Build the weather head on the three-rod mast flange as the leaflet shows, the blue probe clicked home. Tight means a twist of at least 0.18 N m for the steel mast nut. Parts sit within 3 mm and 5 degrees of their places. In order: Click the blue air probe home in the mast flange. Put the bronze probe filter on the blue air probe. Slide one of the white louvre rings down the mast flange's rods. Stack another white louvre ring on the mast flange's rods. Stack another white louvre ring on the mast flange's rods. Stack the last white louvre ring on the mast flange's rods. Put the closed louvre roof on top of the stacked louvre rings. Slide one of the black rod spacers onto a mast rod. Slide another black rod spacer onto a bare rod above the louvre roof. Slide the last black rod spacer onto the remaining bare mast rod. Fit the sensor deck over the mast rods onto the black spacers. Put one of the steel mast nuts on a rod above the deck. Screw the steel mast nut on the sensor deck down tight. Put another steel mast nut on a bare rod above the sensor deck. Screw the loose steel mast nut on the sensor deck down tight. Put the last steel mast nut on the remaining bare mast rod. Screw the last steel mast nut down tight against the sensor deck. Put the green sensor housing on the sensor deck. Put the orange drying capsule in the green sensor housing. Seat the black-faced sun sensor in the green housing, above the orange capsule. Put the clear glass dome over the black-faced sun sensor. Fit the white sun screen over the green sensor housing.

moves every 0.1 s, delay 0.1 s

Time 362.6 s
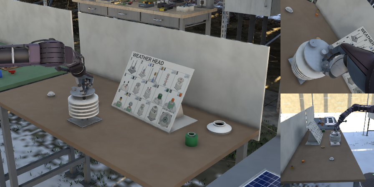C521 R435657658500600499533501594016t506525603i521552605m507555605r491534548l482534544e424590573

Rt516533484r500501499l500501499
R500499499
Ri496480492r500501499
Rm498487494
hold
R497499500500502500500t514533483
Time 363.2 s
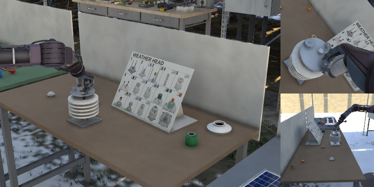C521 R436657657501600500546500589015t509525604i521554605m506553604r492536547l482535542e424590573

R497499500500508500500
R497499500500515500500
R497499501500519500500t515532483i495479491
R496499501500519500500
R495498503500512500500t516532483i495477490m500492496
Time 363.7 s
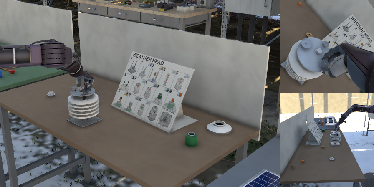C521 R437657657501600500561500579013t509527603i522554606m505549603r492536547l482535542e424591575

hold
hold
Ri500478491
R494498505t511524489i502482493m500496498
R496499504t503508498i502494499m500501501
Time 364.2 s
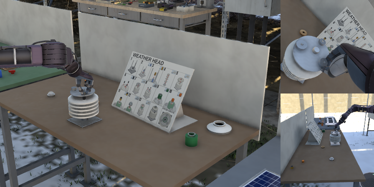C521 R437657656501600499570500572009t513528603i514554605m505545601r492536547l482535542e424591576

R498499502t498498500i501501500m500505502
R498499501t498496500i499503500m500507502
Rt499495500i499504500m500508502
Rt501490500i501508499m501513502r500499503l500499503
Rt502490500i503506499m501514502
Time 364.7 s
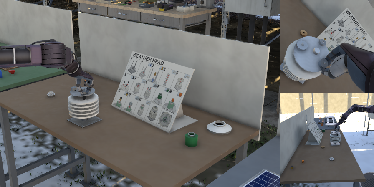C521 R437657656501600500569500572018t510524604i515558606m505551603r492536547l482535542e424591575

Rt502494501i503502500m501511502r500498506l501498505
Rt501499501i502499500m500504501r500499503l500499502
Ri502498501m500499501l501498503
R499498500i502499500r500500502l500499502
R499495500e500496499
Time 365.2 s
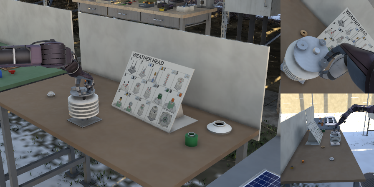C521 R437657656500600500569500572034t512516605i518562605m505563605r492534552l482533547e424591575

R498491500e500495498
R496491503r500500502l500500501e499495501
R494492505500497500500e500496501
R495494504500485500500e500499493
R497498501500473501500l500501501e500499490
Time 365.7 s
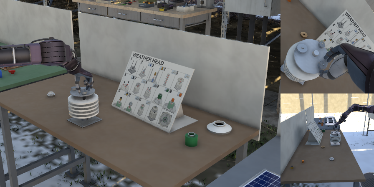C521 R436654657500600500568500573032t512517605i520562605m505562606r492534555l482532549e424589575

R499501499500466501500
R499499500501464500500
R499499500501464499500
R499499500500464499500
R499499500500465500500
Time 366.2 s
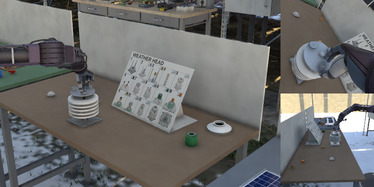C521 R435654657500600500516500599032t512517605i520562605m505562606r492534555l482533550e424589572

R499500500500464500500
R498499501500464500500
R497499501501465500500
R497499500501478500500
R498499500
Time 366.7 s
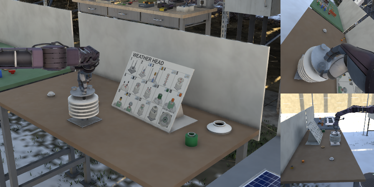C521 R435653658500600500455500589032t512517605i520562605m505562606r492534555l482533550e424595579

hold
hold
hold
hold
R499503499500504500500
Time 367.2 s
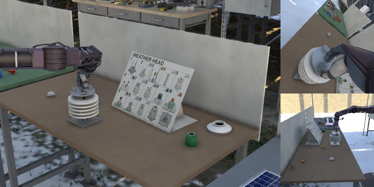C521 R435653658500600500448500586032t512517605i520562605m505562606r492534555l482533550e424596580

R500506498499508499500
R499508498499507499500e501498497
R499508499
R498505500
hold
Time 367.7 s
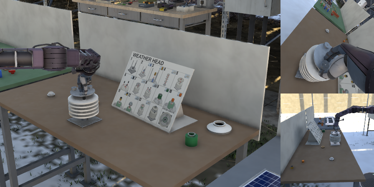C521 R436657657501600499455501590032t512517605i520562605m505562606r492534555l482533550e424595579

Rm500501500
hold
Rt500506500i500495500m500495500
hold
R499500500i500495500
Rt500505500i500495500m500495500
Rt500505500i500495500m500501500
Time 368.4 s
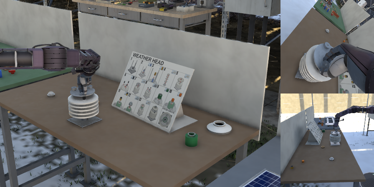C521 R436657657501600500455501590023t513522605i520557605m505557605r492534555l482533550e424596579

Rt500500499i500494500
Rt500507498i499496499m500496498
Rt502519493i498491497m500489496r500500498l501500498
R499500500500501500500t503526490i498488495m499486494
R499499500500508500500m499488496r500500497
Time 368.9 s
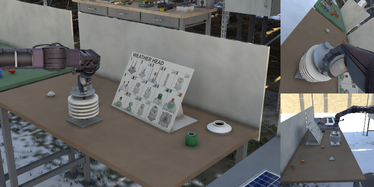C521 R436657657501600499456501590018t513524604i520554606m505555605r492534554l482533549e424596579

R499499499500515500500t502524491l501500498
R499499500500518500500r500500498
R500499500500519500500t504523491i498488496m500488495r500500498l500500498
R500499500500519499500t506527489i497487496m500486494r500500498l500500498
R500499500500519499500t508530487i497485495m500484493r500500498e499489493
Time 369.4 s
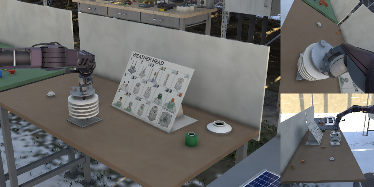C521 R435657657500600499479501598017t510525604i521554605m505555605r492534552l483533547e424594575

R501499500501519500500t509532485i496484494m499482492r500500498l500500498
R501499500500520500500t511532484m499482491r500500498
R501499499500520500500t513533484r500501498l500501498e500498495
R500499500500518500500i497482493m501484492
R499499499500512500500
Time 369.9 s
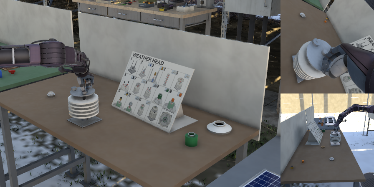C521 R436657657500600500516500599015t507526603i520555605m504553604r492534548l482534544e424590573

Rt514531484i497481492m500486493r499501499l500501499
hold
hold
R498499500t508517495i497490497m499492497
R499500500t500499500i500500501m500499500r501500501l500499500
Rt500498500i500502500m500502500
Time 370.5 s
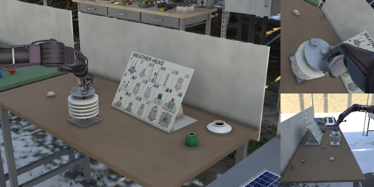C521 R436657657500600500523500597015t507526603i522554605m506553605r491535547l482535543e424590572

Rt500496500i500504500m500504500
R499500500t502492500i500508499m500508500r500500502l500500501
R499498500t505491500i499508499m499509500l501499503
R498494500t505494501i498507499m500504500r499499505l501499506
R498490500t504498501i498501500r499500503
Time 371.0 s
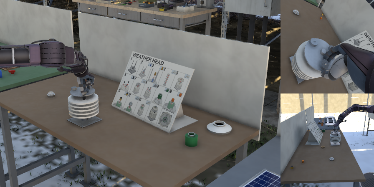C521 R436657657500600500523500597033t509517603i522563605m506562605r492535550l482534545e424590573

R498486500r500500503
R499485500r500500502
R499489500t501501500i500498500l500500501
Rr500500502l500500501
hold
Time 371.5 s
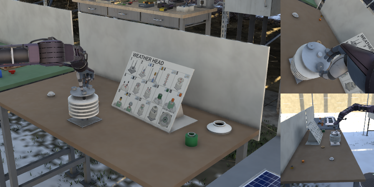C521 R436651657500600500523500597033t512517604i520562605m506562605r492534554l482533549e424588571

Rr500500501l500500501
Rr500499501
R497504500
R497507501500498500500
R497506501500486500500
R498502500500473500500
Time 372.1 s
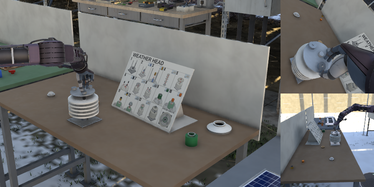C521 R436653657500600500522501598032t512517604i520561605m506562605r492534556l482533550e424589572

R499500500500466500500
R499499500501464500500
R499499500501463500500
R498499501501466500500
R498499501501478500500
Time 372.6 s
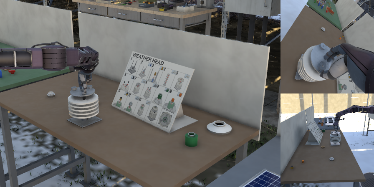C521 R436653658499600500459500591032t512517604i520561605m506561605r492534556l482533550e424594577

R498499500
hold
hold
hold
hold
R499503499499506499500e501496497
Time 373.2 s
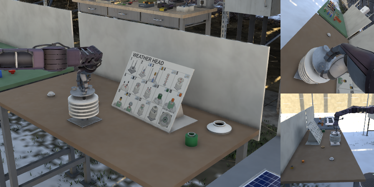C521 R435653658499600500448499585032t512517604i520561605m506561605r492534556l482533550e424596580

R499506499499510499500
R499508499500508499500
R499508499
R498505499
hold
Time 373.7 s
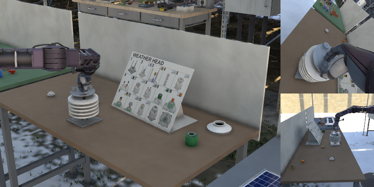C521 R436657657501600500457500590032t512517604i520561605m506561605r492534556l482533550e424595579

Rm499501501
R499500500
hold
Rt500505500i500496500m500496500
Rm500495500
Ri500496500
Rt500504500i500496500m500495500
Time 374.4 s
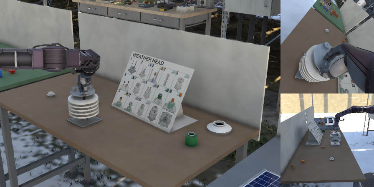C521 R436657657501600500456500590026t512520604i520559605m505558605r492534556l482533550e424596579

Rt500504500i500496500m500495500
Rt500504500i500496500m501500500
Rt500501500i499500500m500499499
Rt501514496i499495498m500493497r500500499l500500499
Rt503525490i498489496m499486494r500500497l501500498
hold
R498499500500501500500i499488497l501500498
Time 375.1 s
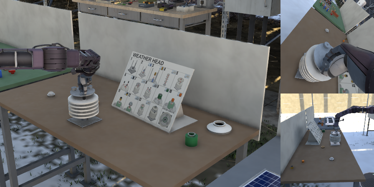C521 R436657657501600500456500590018t513524604i520555605m505555605r492534555l482533549e424596579

R498499500500508500500r500500498l500500498
R498499500500515500500r500500498
R498499500500518499500i498489496r500500498l500500498
R499499500500519499500
R499499500500520500500t506525490i497489496m500486494r500500498l501501498
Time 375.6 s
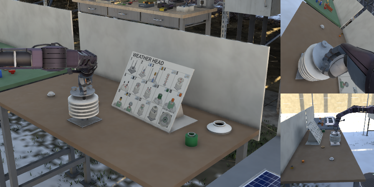C521 R435657657501600500473501596017t510525604i521554605m505555605r492533551l482533547e424594576

R500499500500520500500t508528488i497488495m500484493r500500498
R500499500500519500500t510531486i497486495m499483492r500500498l500500498e499489496
R500499500500518500500t511532485m498481492r500501498l500500498
R499499500500512500500t512532485i497485495
Rt513531485i497484494m500485493l500501499
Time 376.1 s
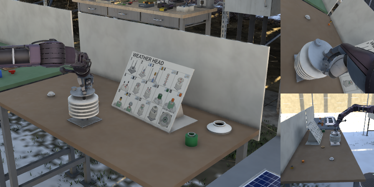C521 R436657657501600499507501600015t507526603i521554605m504553605r492534549l482534544e424590573

hold
Ri496483493r499501499
R497499500500501500500
R496499500500508500500t513532484l500501500
R496499500500514500500
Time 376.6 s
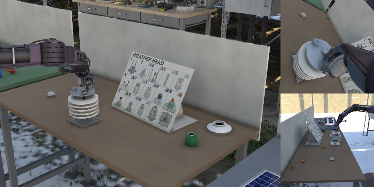C521 R436657657501600500511500599015t507526603i520554605m504552605r491535547l482534543e424589573

R496499500500511500500t515532484m500486493r500501500
hold
hold
Rt516531484i498481492m501490495
Rt512524490i499485495m501493497
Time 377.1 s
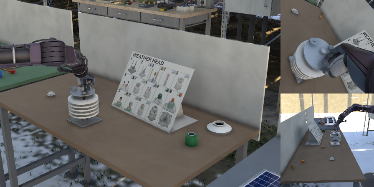C521 R437657657501600500524500597013t508527603i519555605m504549603r491536547l482535543e424589573

R496499501t504508498i500495499m500498499
R498500501t499499500i501501500m499501500
R498500500t499497500i499503500m499503500
Rt500496500i499505500m499505500
R499500500t503491500i500509500m500511501r500500501l500498502
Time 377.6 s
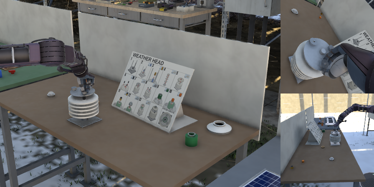C521 R436657657501600500524500597018t507524603i519557605m504551604r491536547l482535543e424589573

Rt505491501i501505500m501512501r500498506l500499502
R499499500t505494501m502507501r500498505l501498505
R499498500t503499501r500499503l500499503
R499495500i501498500r500500502l500500501
R498491500r500500502l500500501
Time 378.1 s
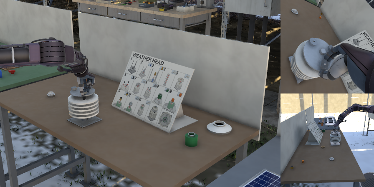C521 R437657657501600500524500597034t512516604i519563605m505562605r491534552l482533547e424589573

R498486500
R499484500r500500502
R499489500l500500501
Rl500500501
Rr500500501l500500501
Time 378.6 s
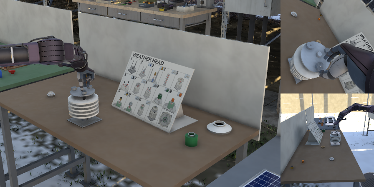C521 R437651657501600500524500597033t512517605i520562605m505562605r492534555l482533548e424587572

Rl501500501
R500499499500501500500
R509499497500505500500
R520499495500510499500l500500501
R527500494501513499500
R530500494501514500500
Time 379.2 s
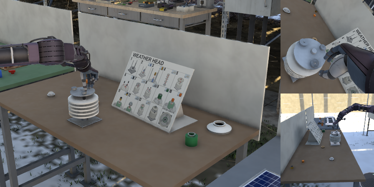C521 R441651656501600500531500595033t512517605i520562605m505562605r492534556l482533549e424588571

R526499495501513500500
R519499496501510499500
R510499498500505499500
hold
hold
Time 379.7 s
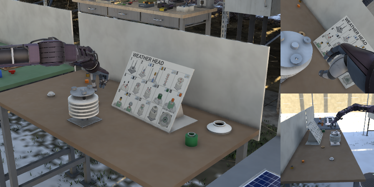C521 R453651654501600501549498587033t512517605i520562605m505562605r492534556l482533550e424588571

hold
B502498499
B507491494
B514481488
B522471482
B528463477
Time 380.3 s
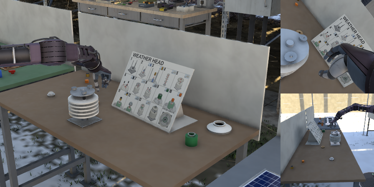C521 R458650652502600501550498586033t512517605i520562605m505562605r492534556l482533550e428588570

R503503501 B532457473
B535451469
B537449468
B537449468
B536450469
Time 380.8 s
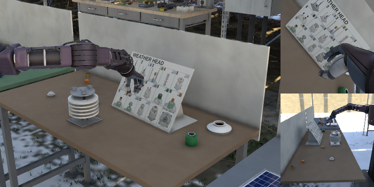C521 R496652638501600501559499580033t512517605i520562605m505562605r492534556l482533550e457589560

B533454471
B530459474
B525467478
B518476484
B511485490
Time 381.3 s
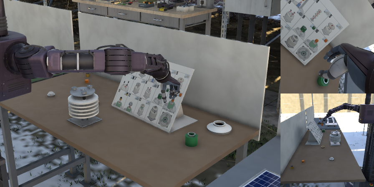C521 R531652620501600501567499574033t512517605i520562605m505562605r492534556l482533550e483588546

hold
hold
hold
hold
hold
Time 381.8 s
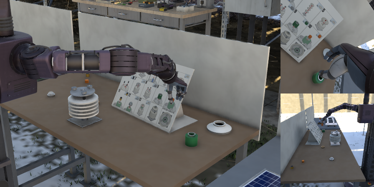C521 R535651617502600501569498573033t512517605i520562605m505562605r492534556l482533550e487588544

hold
hold
hold
R505510497500503500500t500493500i500507500m500507500
R514522493500507500500t500484500i500516500m500516500
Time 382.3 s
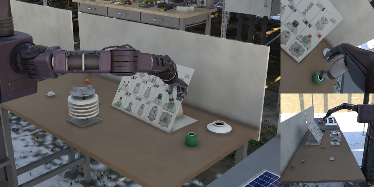C521 R536651617501600501569499573033t512517605i520562605m505562605r492534556l482533550e487588544

R521533489501510499500t500485500
R524537488501512499500
R524539487501513499500
R523538488501512499500
R517533491501509499500
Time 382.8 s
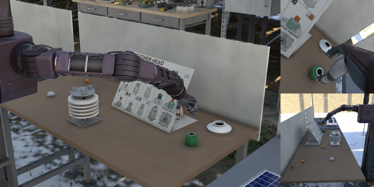C521 R547668611502600501581498559063t512501605i520577605m505578605r492534556l482533550e489596550

R509525495500506499500
R503514498
hold
hold
R498499500
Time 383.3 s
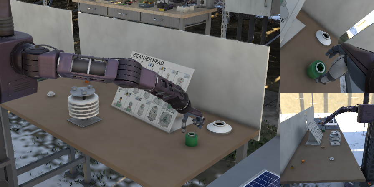C521 R553679609503600502586497551064t512501605i520577605m505578605r492534556l482533550e489602556

hold
hold
R499510500
R499520500
R499523500
R499519500
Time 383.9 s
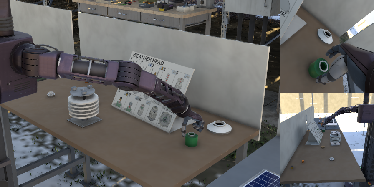C521 R553684609503600502586497551064t512501605i520577605m505578605r492534556l482533550e489605558

R498510499500500499500
R498503500
hold
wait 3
R498498500
hold
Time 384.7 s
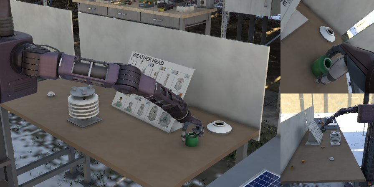C521 R553689609503600502586496551064t512501605i520577605m505578605r492534556l482533550e489609560

hold
R498499500
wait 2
Rt500504500i500495500m500495500
hold
Rt500504500i500495500m500495500
Rt500504500i500495500m500495500
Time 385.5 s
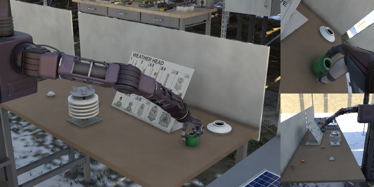C521 R553689608503600502586496551058t513503605i520574605m505574605r492534556l482533550e489609560

Rt500504500i500495500m500495500
Rt500504500i500495500m500495500
Rt500504500i500495500m500495500
Rt500504500i500495500m500495500
Rt500499500i499500500m500495500
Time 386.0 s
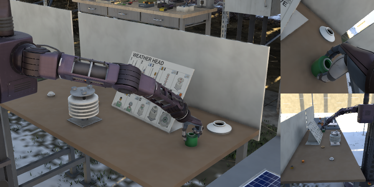C521 R553689609503600502586496551048t513508605i520568605m505568605r492534556l482533550e489609560

Rt500501500i500499500m500500501
Rt500506500i499498500m500499500r500500499l500500499
Rt501512499i500495499m500497499r500500497l500500498
Rt501514498i499494499m500495498l501500498
R498499500t501512499l501500498
R498495500t501513499i499492500m500493499r500500498l501501498
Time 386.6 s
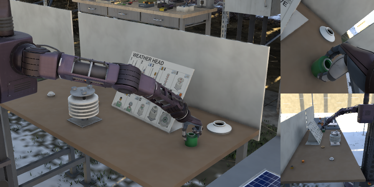C521 R553689608503600502586496551044t513509605i520567605m505566605r492534553l482533549e489609560

R498489500m500493499r500500498
R498485500r500500498l500500498
R498485500r500500498l500500498
R498488500
Rr500500498l500500498
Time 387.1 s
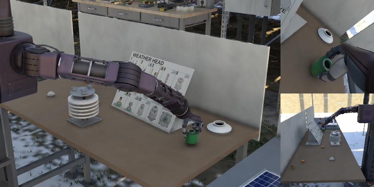C521 R553685608503600502586496551044t513509605i520566606m505565605r492534551l482534546e489606557

R498497500
hold
Rt500513499r500501498l500501499
R494497503500499500500
R485494507500497500500
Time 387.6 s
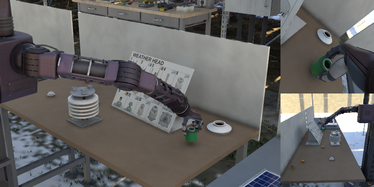C521 R552683608503600502586496551044t513509605i520566606m505565605r492534548l482534544e489605556

R478491510500495500500
R473489512500494500500
R467487516500492500500
R459485520501490500500
R453483523500488501500e498491488
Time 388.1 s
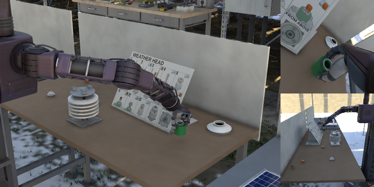C521 R539678615503600502579496561044t512509605i520566606m505565605r492535547l482535543e489602551

R451482524500488501500e499490493
R451482524500488501500e500491497
R452483524500488501500e500494499
R452483524500488501500e501495503
R451482524501488501500e502493507
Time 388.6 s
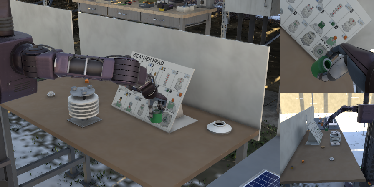C521 R517670626502600503566496575044t512509605i520566606m505565605r492535547l482535543e488598548

R451483524500488501500
R452482524500488500500
R453482524500488500500
R452483524500488501500
R452483524500488501500
